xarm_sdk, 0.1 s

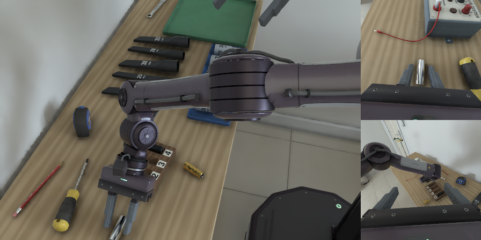R 403 42 389, 45 77 -46, 82 -56 -13, 110. L 578 372 29, 5 69 -72, 100 -7 0, 36. Camera 354 698 758, 17 -66 -73, -97 -26 0
right.set_servo_cartesian([403.4, 42.4, 388.9, -163.7, -61.5, 41.4])
right.set_gripper_position(850)
left.set_servo_cartesian([577.9, 372.4, 28.7, 179.8, -44.1, 86.1])
left.set_gripper_position(280)

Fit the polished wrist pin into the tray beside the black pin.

right.set_servo_cartesian([403.3, 42.4, 389.0, -163.8, -61.6, 41.5])
left.set_servo_cartesian([577.6, 371.9, 26.7, 179.7, -44.0, 86.1])
